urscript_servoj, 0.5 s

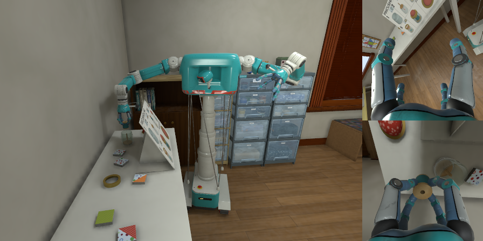R joints 31 70 -34 79 76 -84 36, 445 -539 121, 0 0 -100, 89 -46 0, 31, tips 0 -22 123, 22 0 122, 0 23 122, -23 0 123. L joints 37 66 -13 100 -73 78 -135, 484 302 358, 26 -69 -67, -96 -27 -10, 126, tips 0 73 123, 73 0 123, 0 -73 123, -73 0 123. Torso joints 557. Base. Camera 1549 1 562, -93 -14 -35, -14 99 -2
servoj([0.5475, 1.2152, -0.6000, 1.3703, 1.3200, -1.4578, 0.6285]) # right
rq_move(192) # right
set_thumb([0.000, -0.022, 0.123]) # right
set_index([0.022, 0.000, 0.122]) # right
set_middle([0.000, 0.023, 0.122]) # right
set_ring([-0.023, 0.000, 0.123]) # right
servoj([0.6448, 1.1560, -0.2195, 1.7464, -1.2762, 1.3559, -2.3599]) # left
rq_move(0) # left
set_thumb([0.000, 0.073, 0.123]) # left
set_index([0.073, 0.000, 0.123]) # left
set_middle([0.000, -0.073, 0.123]) # left
set_ring([-0.073, 0.000, 0.123]) # left
set_torso([0.557])
set_base([0.000, 0.000, 0.0000])

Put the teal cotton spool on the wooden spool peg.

servoj([0.8321, 1.0182, -0.6736, 0.9988, 1.2337, -1.5390, 0.5026]) # right
rq_move(221) # right
set_thumb([0.000, -0.011, 0.118]) # right
set_index([0.006, 0.000, 0.115]) # right
set_middle([0.000, 0.008, 0.116]) # right
set_ring([-0.006, 0.000, 0.116]) # right
servoj([0.6437, 1.1570, -0.2186, 1.7483, -1.2755, 1.3558, -2.3592]) # left
set_base([0.000, 0.000, 0.0002])
